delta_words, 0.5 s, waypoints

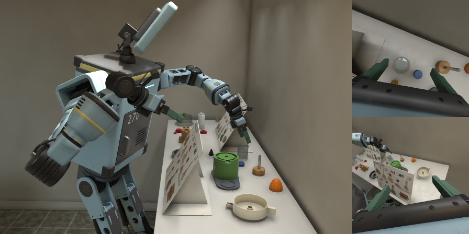R -23 290 1089, 67 56 49, 59 0 -81, 110. L 370 583 1718, 39 92 -1, 11 -6 -99, 110. Base. Camera 714, 0 26 96, 100 -1 0

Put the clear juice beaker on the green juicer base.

R right 0 tipaway 0 L down 4 away 20 tipaway 3 ccw 3 tipright 1 B500500500
